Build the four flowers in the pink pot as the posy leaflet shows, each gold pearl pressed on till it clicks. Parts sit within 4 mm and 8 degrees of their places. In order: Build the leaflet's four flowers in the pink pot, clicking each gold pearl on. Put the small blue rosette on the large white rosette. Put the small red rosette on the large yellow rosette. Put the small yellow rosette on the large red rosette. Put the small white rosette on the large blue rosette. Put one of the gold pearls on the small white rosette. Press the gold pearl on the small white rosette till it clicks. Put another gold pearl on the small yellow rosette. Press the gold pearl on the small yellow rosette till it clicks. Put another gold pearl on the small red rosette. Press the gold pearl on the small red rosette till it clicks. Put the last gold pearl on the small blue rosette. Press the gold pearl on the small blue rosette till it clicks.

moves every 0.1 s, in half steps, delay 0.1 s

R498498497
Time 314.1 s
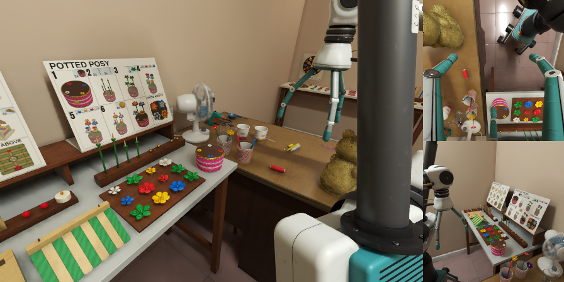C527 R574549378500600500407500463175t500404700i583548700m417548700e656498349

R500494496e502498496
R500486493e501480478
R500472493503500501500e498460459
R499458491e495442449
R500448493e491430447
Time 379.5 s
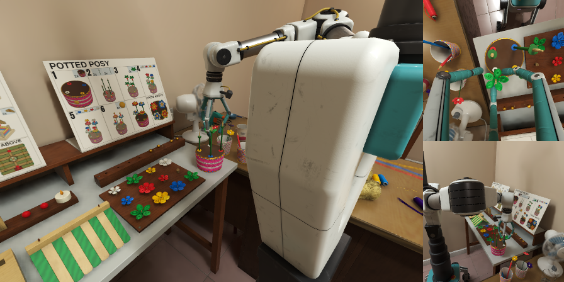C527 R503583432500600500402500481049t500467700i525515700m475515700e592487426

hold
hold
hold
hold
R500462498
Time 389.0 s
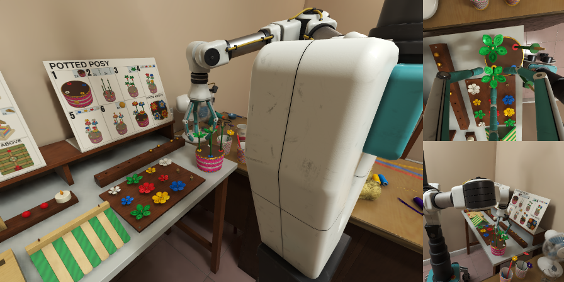C527 R490582420500600500529500404054t500467700i529516700m471517700e579487429

hold
hold
R500462498
R497426495e510470490
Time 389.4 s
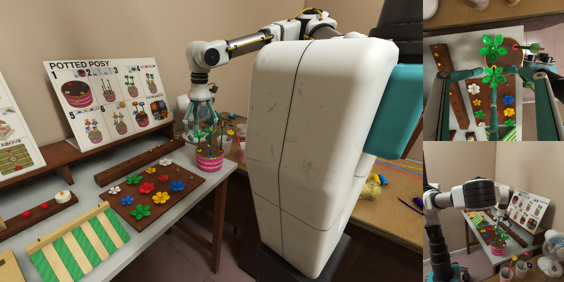C527 R490581420500600500528500404054t500467700i529517700m471517700e579487429

R476400483500508500500e491452486
R452404467500518500500e460446484
R422434451500528500500e423454485
R404470441500534498500e399466486
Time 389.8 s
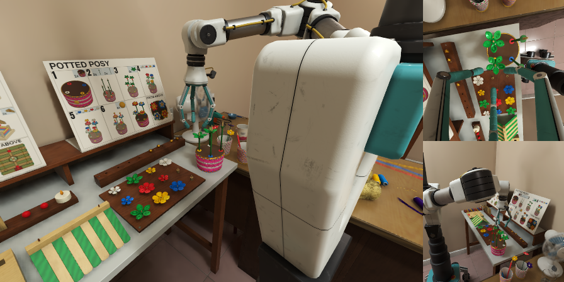C527 R483566416499600501520501402054t500467700i529517700m471517700e573478426

R399500437500540500500e391480486
R402520441500544500500e395492485
R413530445500546502500e405500485
R422534451498546500500e413504484
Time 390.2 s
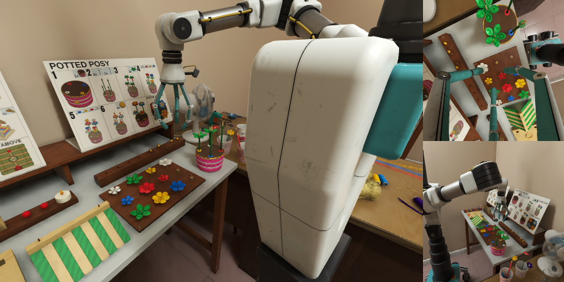C527 R466568406500600501495501400054t500467700i529517700m471517700e554475423

R427538454498546502500
R429542456500544502500
R427548454500544502500
R425554454500544502500e417522477
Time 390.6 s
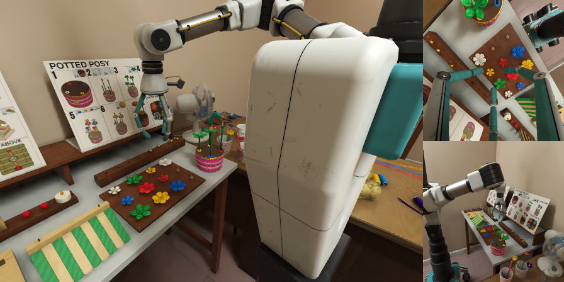C527 R454575398500600500468500405054t500467700i529517700m471517700e539476419

R423566453500544502500e410530472
R420578451500542502500e405538467
R425594452500538500500e409552468
R434600459500532502500e416562471
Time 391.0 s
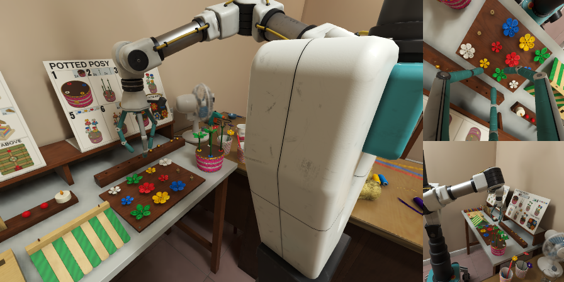C527 R442587392500600500448500415054t500467700i529517700m471517700e526480415

R453600471500520502500e439562480
R474586481500512502500e459554488
R488556490e478534494
hold
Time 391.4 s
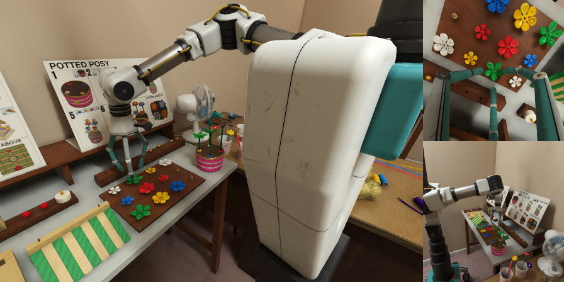C527 R434603387501600500437500422054t500467700i529517700m471517700e514490411

hold
hold
hold
hold
R502516498
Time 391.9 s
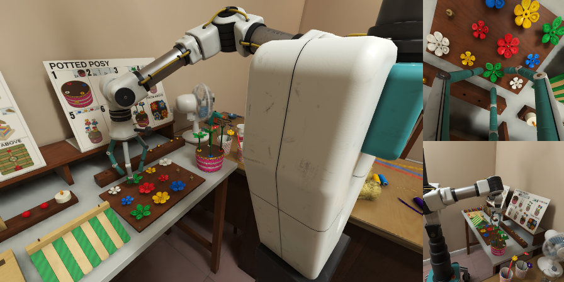C527 R434605387500600500437500422054t500467700i529517700m471517700e513492410

R502534498
R502542498
R500532498
R501518496
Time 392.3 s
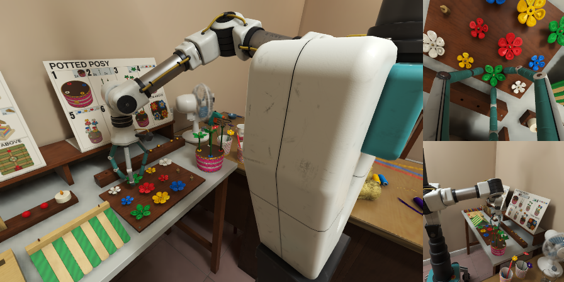C527 R434611387500600500437500422054t500467700i529517700m471517700e512496411

hold
hold
R500498498
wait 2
Rt500507500i493496500m506497500
hold
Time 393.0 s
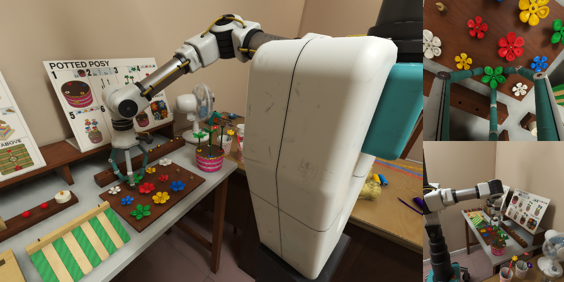C527 R434612387500600500437500422054t500467700i529517700m471517700e512496411

Rt500507500i493496500
Rt500505500i496497500
Rt500504500
hold
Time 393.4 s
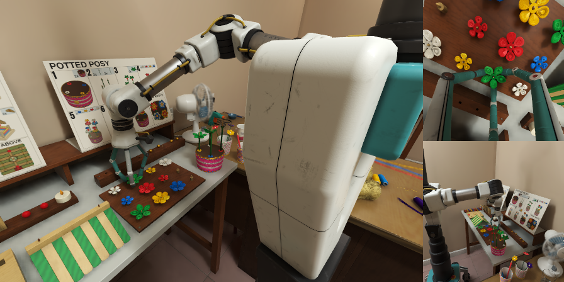C527 R434612387500600500437500422038t500475700i521512700m477514700e512496411

hold
hold
hold
R499484496
R502466498
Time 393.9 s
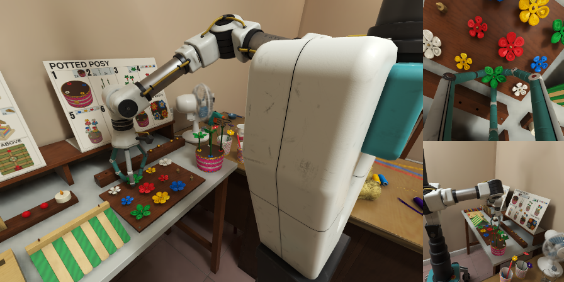C527 R434612387500600500437500422035t500478700i520511700m477514700e512496411

R504438499e517464503
R513416503500502500500e523448503
R529396510500506500500
R549390518500508500500
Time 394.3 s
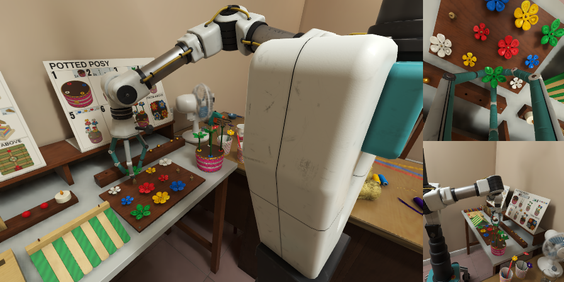C527 R436599388499600500436500423035t500478700i520511700m477514700e516488412

R567390529500510500500
R583398534500514498500e594436527
R592408538500516498500e599440524
R598416541500516498500e609448524
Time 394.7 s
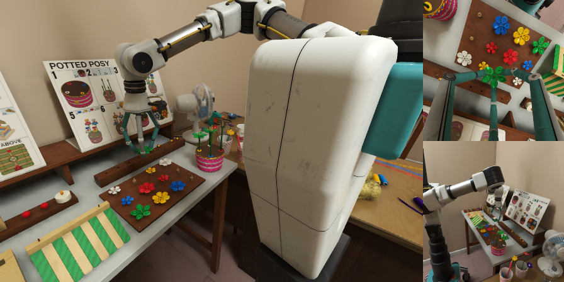C527 R449582394499600500431500428035t500478700i520511700m477514700e532476416

R603426544500518498500e618460524
R608432547500518498500e621468522
R612438548500516498500e624476517
R612442548500514498500e628484514
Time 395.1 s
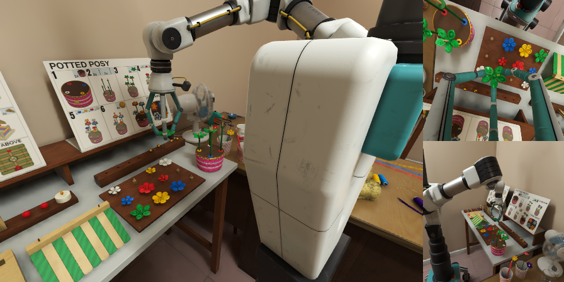C527 R467569402499600500423499436035t500478700i520511700m477514700e554469420

R615450549500512498500e631492509
R617456549500512498500
R617462551
R617466549502506498500
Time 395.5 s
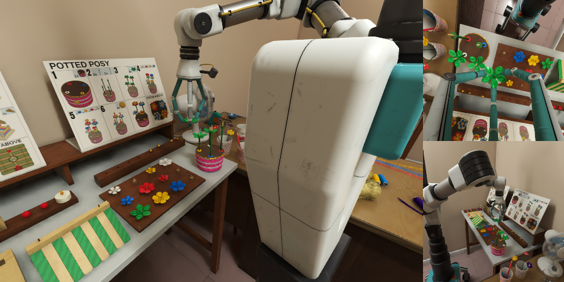C527 R488562411499600500419499441035t500478700i520511700m477514700e577469421

R606476545e615526494
R587484537e596526492
R556490521e560518494
hold
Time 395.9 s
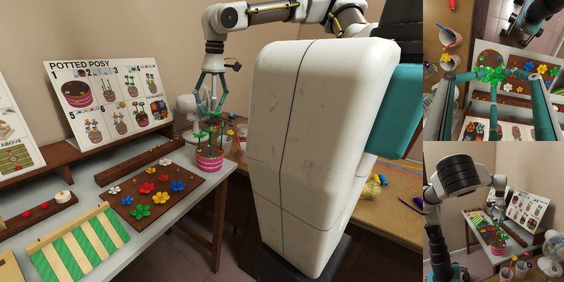C527 R504559418499600500418499442035t500478700i520511700m477514700e595473420

hold
hold
R520502506500502500500
R538510515500504500500
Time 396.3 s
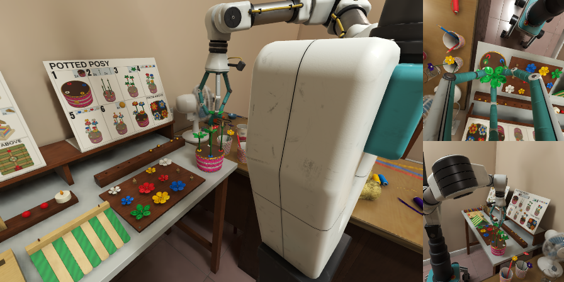C527 R505559419500600500418500442035t500478700i520511700m477514700e596473420

R544522517
R535532513500504500500
R518534506
R506528501
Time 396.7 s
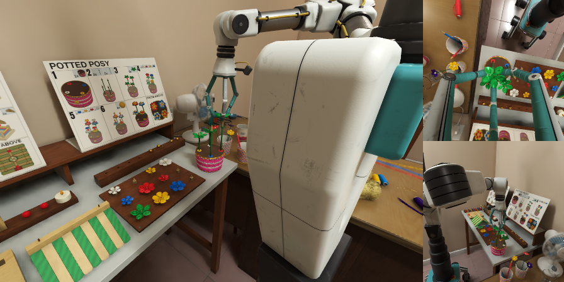C527 R512564422499600500417499444035t500478700i520511700m477514700e603479420

R502522498
R501520496
R499520496e504524507
R500520498e504530509
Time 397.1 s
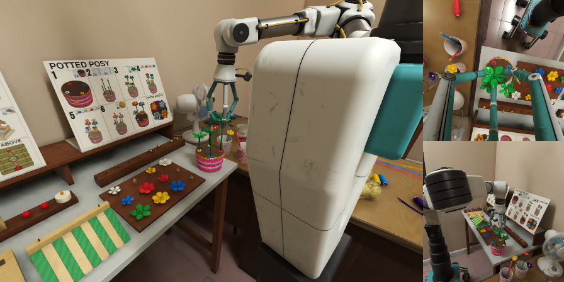C527 R512567422500600500417500444035t500478700i520511700m477514700e603480421

R500518498
R500516498
R499512496
hold
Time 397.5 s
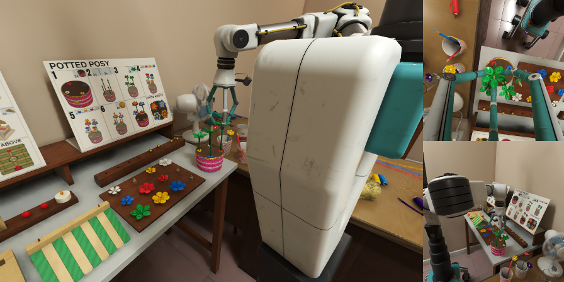C527 R512571422500600500417500444035t500478700i520511700m477514700e603484422

hold
hold
hold
Rt500494500i506504500m494503500
hold
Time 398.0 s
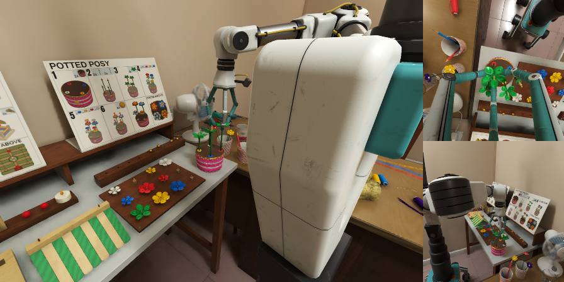C527 R512571422500600500417500444037t500476700i521512700m476514700e603484423

Rt500494500
Rt500494500i505503500
hold
hold
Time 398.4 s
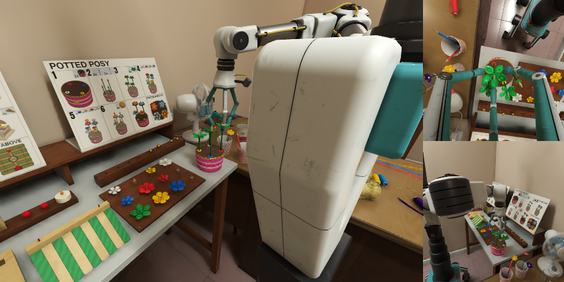C527 R512571422500600500417500444053t500468700i528516700m471517700e603484423

hold
hold
hold
hold
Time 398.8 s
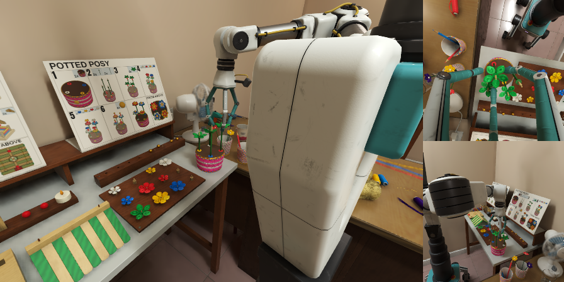C527 R512571422500600500417500444054t500467700i529517700m471517700e603484423

hold
R500460498
R496426491
R474416465e481456490
R449436431
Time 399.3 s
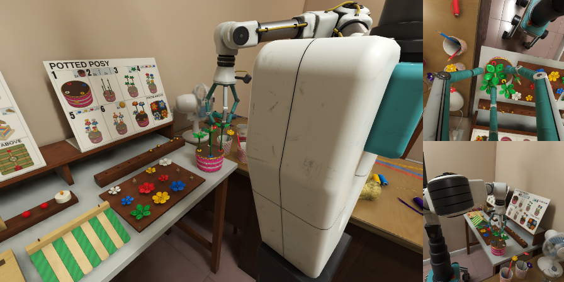C527 R511564422499600500417499444054t500467700i529517700m471517700e602481421

R427466407500502498500
R417492397e402450502
R414510393500504500500e396456501
R416520393e391464498
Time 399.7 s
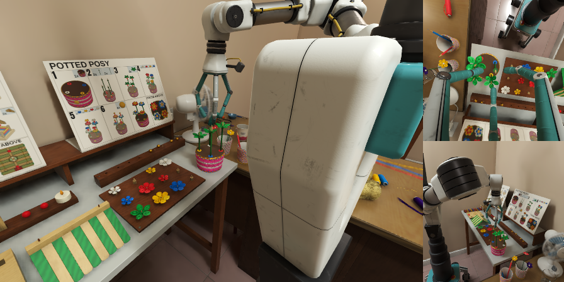C527 R499559407500600500416500445054t500467700i529517700m471517700e585470421

R418528393500504502500e387474495
R419534395e384480492
R419538395498504500500e379486487
R419542396498504500500e375492481
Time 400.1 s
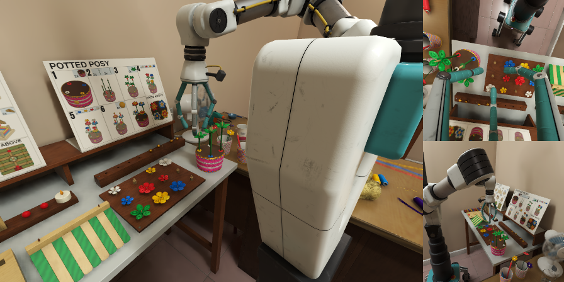C527 R487563391500600501415501447054t500467700i529517700m471517700e569466420

R421548398498504502500e377502477
R422552400498504502500e378510473
R424558402498504502500e379518470
R427566405498504502500e380526466
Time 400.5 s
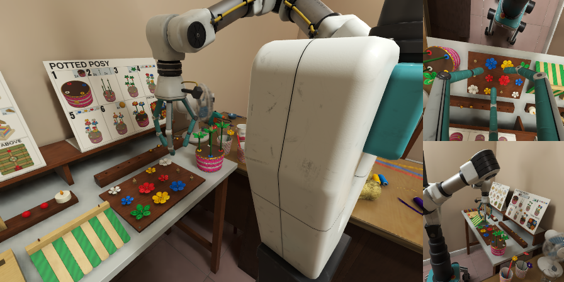C527 R471573372500600501414501449054t500467700i529517700m471517700e540466414

R430574410e384536463
R435582416e387544458
R441594424500502502500
R451602435
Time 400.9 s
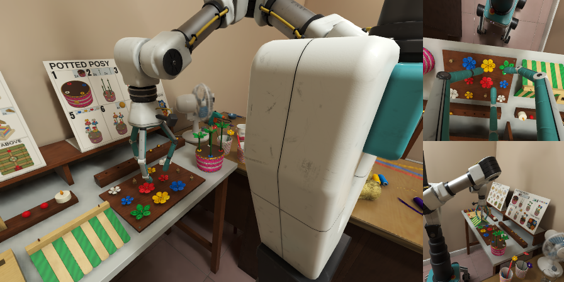C527 R459586357500600500413501451054t500467700i529517700m471517700e519472406

R466600454
R480588472
R491558488
R499528494
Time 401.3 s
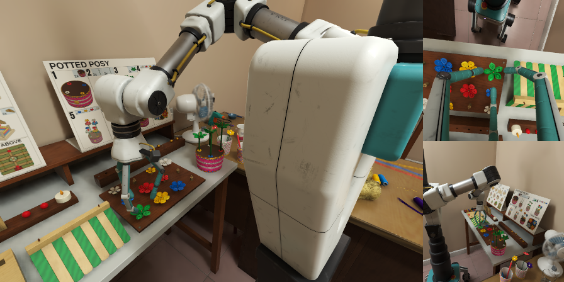C527 R453602350500600501413501451054t500467700i529517700m471517700e509481403

hold
hold
hold
R502518498e496506499
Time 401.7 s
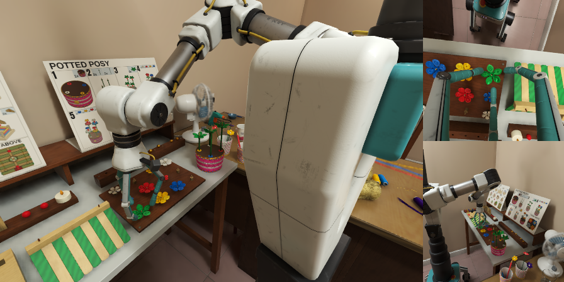C527 R453605349500600501413500451054t500467700i529517700m471517700e508483403

R502534498
R501540496
R499532496
R499520496
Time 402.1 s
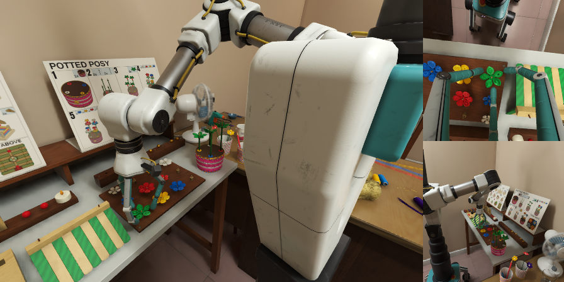C527 R453611349500600501413500451054t500467700i529517700m471517700e506486402

hold
hold
hold
hold
hold
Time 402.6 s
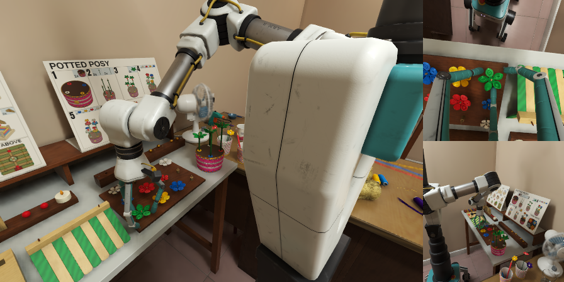C527 R453613349500600501413500451054t500467700i529517700m471517700e506487402

Rt500507500i494497500m507496500
hold
Rt500507500m507496500
Rt500505500m505497500
hold
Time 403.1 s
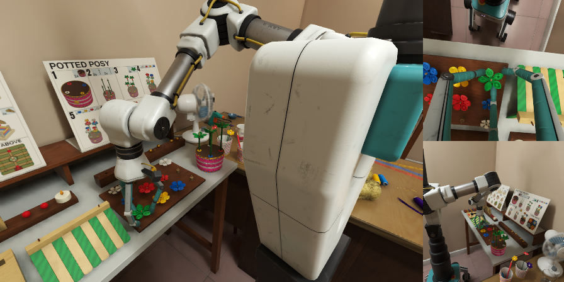C527 R453613349500600501413500451038t500476700i523514700m479512700e506487402

hold
hold
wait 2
R500484498
R502466500
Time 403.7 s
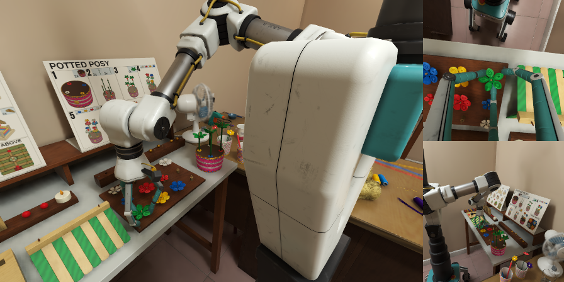C527 R453612349500600501413500451035t500477700i523514700m481511700e506487402

R504438501500504500500
R509414506500510500500e537446509
R519396523500518500500e557434517
R533386538500524500500e577428525
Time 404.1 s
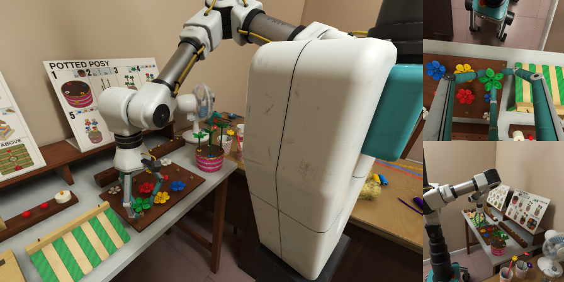C527 R454602350499600501411500454035t500477700i523514700m481511700e512478404

R546390556500532498500e595430533
R557396566500538498500e605436533
R560410571500542498500e609446532
R560420573500546500500e612456529
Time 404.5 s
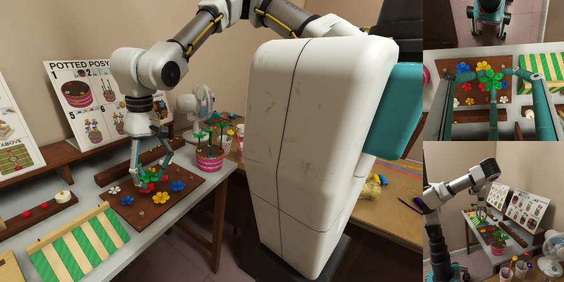C527 R461585359499600500405499469035t500477700i523514700m481511700e525469408

R563428577500546498500e614464527
R568434580500546498500e618472524
R571438585500544498500e623478523
R576442590502540498500e627488522
